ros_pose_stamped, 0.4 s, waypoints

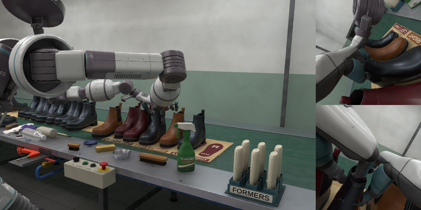R 926 -59 893, 49 27 -83, 84 11 53, 119, tips 22 -14 151, 30 127 154, 5 131 154. L 847 -7 901, 45 -6 -89, -36 90 -24, 0, tips 16 -50 152, 25 -68 154, 6 -73 153. Base. Camera -403 -1236 1253, 71 68 -16, 69 -72 1
right_pose: {position: {x: 0.9257, y: -0.0594, z: 0.8931}, orientation: {x: 0.607, y: 0.739, z: 0.272, w: 0.109}}
right_gripper: {position: 0.1190}
right_thumb: {thumb_x: 0.0218, thumb_y: -0.0144, thumb_z: 0.1512}
right_index: {index_x: 0.0299, index_y: 0.1274, index_z: 0.1543}
right_middle: {middle_x: 0.0055, middle_y: 0.1307, middle_z: 0.1542}
left_pose: {position: {x: 0.8467, y: -0.0073, z: 0.9011}, orientation: {x: -0.210, y: 0.950, z: -0.079, w: 0.217}}
left_gripper: {position: 0.0000}
left_thumb: {thumb_x: 0.0161, thumb_y: -0.0503, thumb_z: 0.1521}
left_index: {index_x: 0.0252, index_y: -0.0678, index_z: 0.1538}
left_middle: {middle_x: 0.0060, middle_y: -0.0733, middle_z: 0.1533}
base: {forward: 0.0000, left: 0.0000, turn_left: 0.000}

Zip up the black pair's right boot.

right_pose: {position: {x: 0.9371, y: -0.0568, z: 0.9211}, orientation: {x: 0.616, y: 0.728, z: 0.289, w: 0.090}}
right_gripper: {position: 0.1081}
right_thumb: {thumb_x: 0.0252, thumb_y: -0.0069, thumb_z: 0.1533}
right_index: {index_x: 0.0300, index_y: 0.1299, index_z: 0.1539}
right_middle: {middle_x: 0.0053, middle_y: 0.1300, middle_z: 0.1548}
left_pose: {position: {x: 0.8438, y: -0.0091, z: 0.8995}, orientation: {x: -0.208, y: 0.950, z: -0.080, w: 0.217}}
left_thumb: {thumb_x: 0.0331, thumb_y: -0.0823, thumb_z: 0.1381}
left_index: {index_x: 0.0286, index_y: -0.0466, index_z: 0.1441}
left_middle: {middle_x: 0.0066, middle_y: -0.0644, middle_z: 0.1492}
base: {forward: -0.0004, left: -0.0001, turn_left: 0.000}
